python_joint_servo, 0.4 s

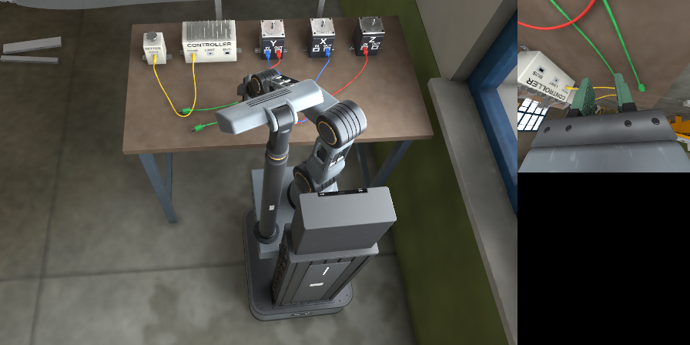R joints -30 -11 133 10 30 -63, 374 200 954, 37 31 -87, -93 13 -35, 34. Torso joints 386. Base. Camera -526 281 2163, 45 -7 -89, -11 -99 3
arm.servo_j([-0.524, -0.191, 2.316, 0.170, 0.518, -1.096])
arm.gripper.move(0.034)
torso.move(0.386)
base.move(0.000, 0.000, 0.000)

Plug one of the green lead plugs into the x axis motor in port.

arm.servo_j([-0.675, 0.067, 2.084, 0.560, 0.744, -1.455])
